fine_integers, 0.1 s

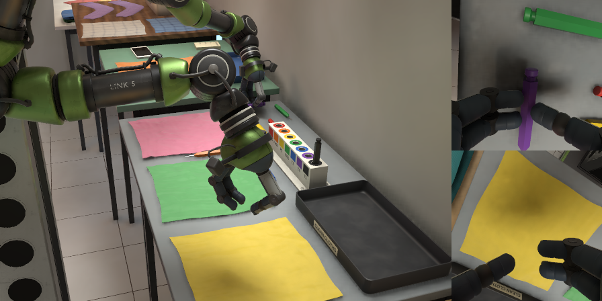R 283 -295 144, 0 0 -100, -59 81 0, 21, tips 0 -20 129, 12 19 130, -12 19 130. L 542 417 21, 1 -10 -99, 13 -99 10, 7, tips 0 12 128, 12 -11 130, -12 -11 130. Base. Camera 48 -990 634, 25 85 -46, 96 -28 0
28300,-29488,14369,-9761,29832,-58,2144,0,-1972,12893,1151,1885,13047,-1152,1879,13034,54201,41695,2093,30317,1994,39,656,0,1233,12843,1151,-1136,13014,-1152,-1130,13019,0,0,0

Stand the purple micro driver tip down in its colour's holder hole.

28320,-29500,14361,-9760,29829,-41,2158,0,-1890,12890,1152,1895,13039,-1152,1889,13026,54192,41695,2499,30310,1991,35,0,0,885,12662,1151,-757,12800,-1152,-741,12813,-1,10,1
